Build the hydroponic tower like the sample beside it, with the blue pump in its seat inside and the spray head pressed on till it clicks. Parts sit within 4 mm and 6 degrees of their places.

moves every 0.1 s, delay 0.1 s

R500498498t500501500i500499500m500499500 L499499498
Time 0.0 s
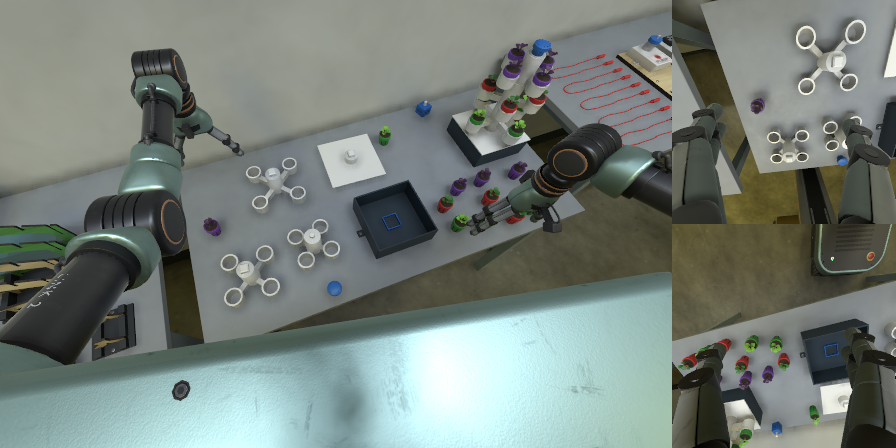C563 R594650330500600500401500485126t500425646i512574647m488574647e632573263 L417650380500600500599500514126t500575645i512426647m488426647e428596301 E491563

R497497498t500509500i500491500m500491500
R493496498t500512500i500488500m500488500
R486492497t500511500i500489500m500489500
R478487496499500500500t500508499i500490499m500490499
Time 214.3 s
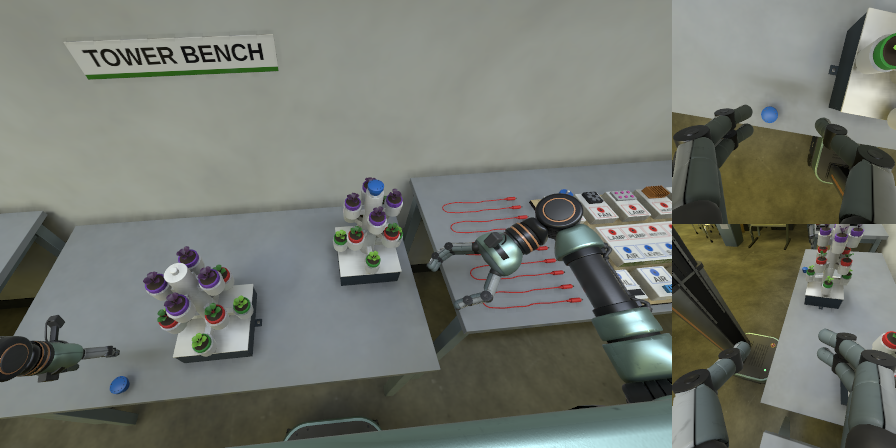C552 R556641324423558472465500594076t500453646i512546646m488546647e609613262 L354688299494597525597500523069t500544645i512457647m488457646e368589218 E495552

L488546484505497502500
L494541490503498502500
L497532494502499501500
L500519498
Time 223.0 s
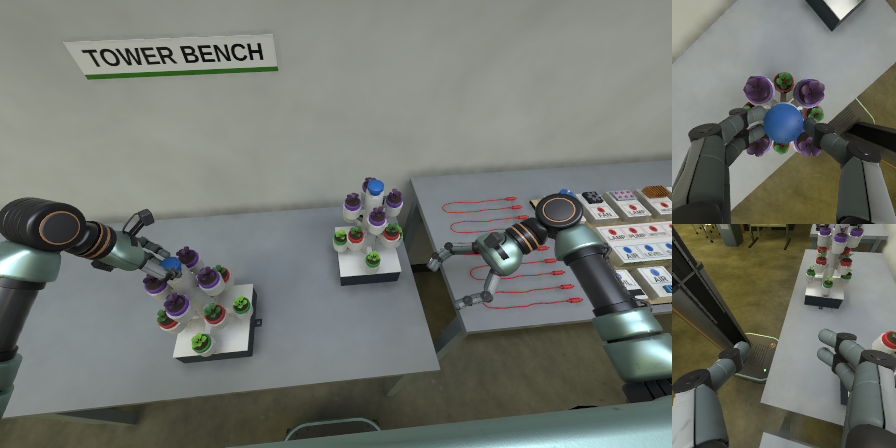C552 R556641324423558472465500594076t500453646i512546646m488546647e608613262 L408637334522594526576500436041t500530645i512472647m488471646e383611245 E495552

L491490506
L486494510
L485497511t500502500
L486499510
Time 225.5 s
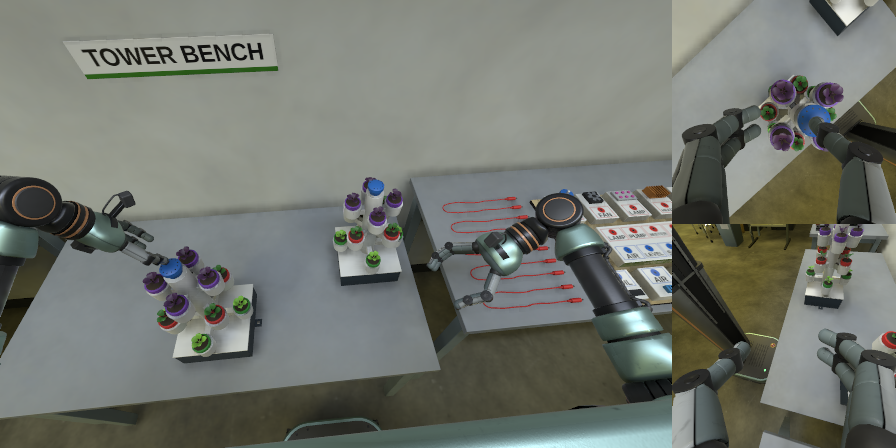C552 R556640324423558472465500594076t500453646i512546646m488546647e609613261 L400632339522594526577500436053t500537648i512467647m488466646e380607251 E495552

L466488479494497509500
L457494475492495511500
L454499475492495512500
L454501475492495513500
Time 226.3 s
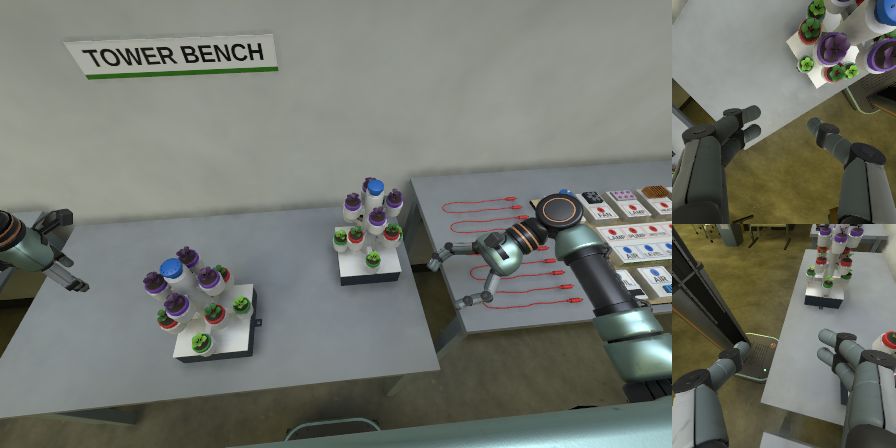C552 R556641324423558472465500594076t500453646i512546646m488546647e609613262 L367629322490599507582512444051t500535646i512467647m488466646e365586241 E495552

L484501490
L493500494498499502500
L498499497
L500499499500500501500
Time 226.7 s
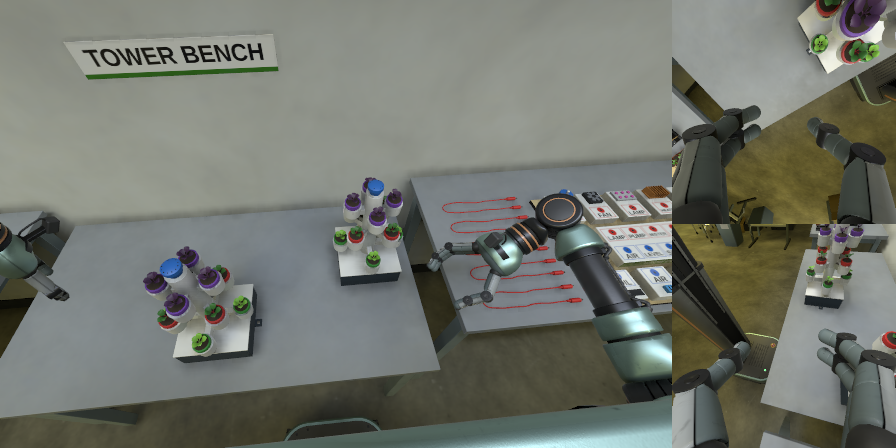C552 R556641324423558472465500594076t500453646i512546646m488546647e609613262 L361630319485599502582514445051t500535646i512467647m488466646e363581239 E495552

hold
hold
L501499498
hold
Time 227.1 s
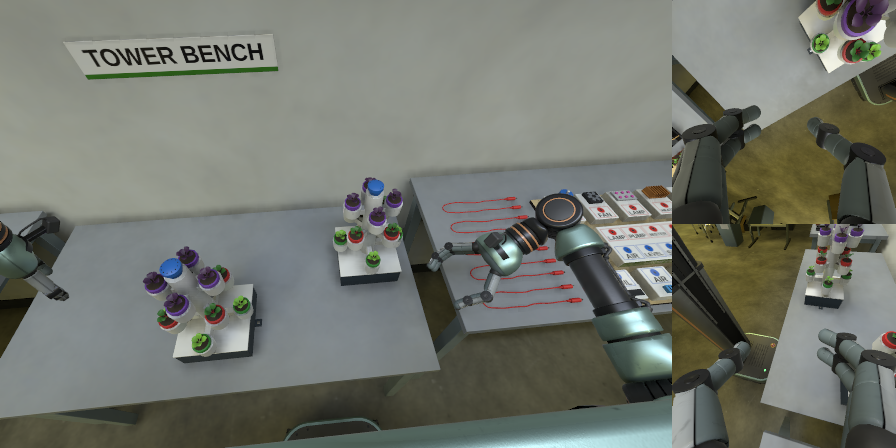C552 R556641324423558472465500594076t500453646i512546646m488546647e608613262 L361630319484599502582515445051t500535646i512467647m488466646e363582239 E495552

hold
hold
hold
hold
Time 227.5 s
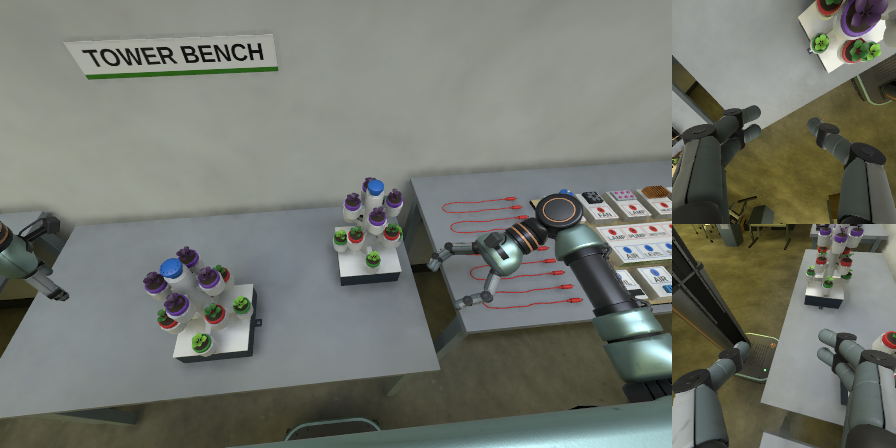C552 R556641324423558472465500594076t500453646i512546646m488546647e609613262 L361630319484599502582515445051t500535646i512467647m488466646e363582239 E495552

hold
hold
hold
hold
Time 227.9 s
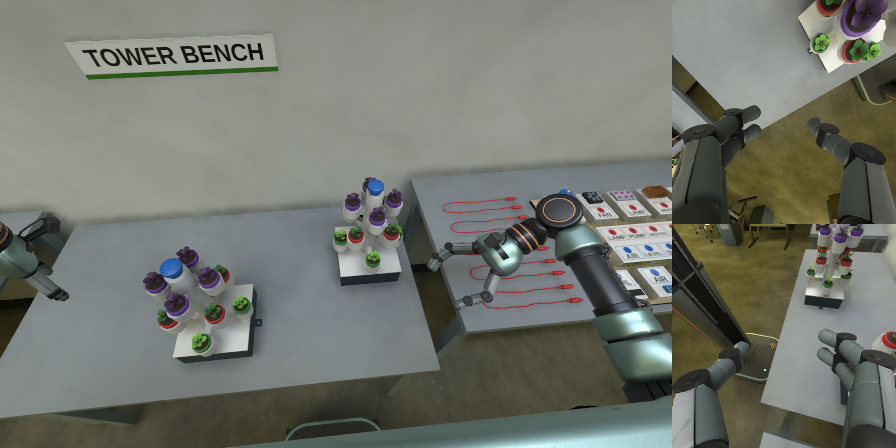C552 R556641324423558472465500594076t500453646i512546646m488546647e609613262 L361630319484599502582515445051t500535646i512467647m488466646e363582239 E495552

done
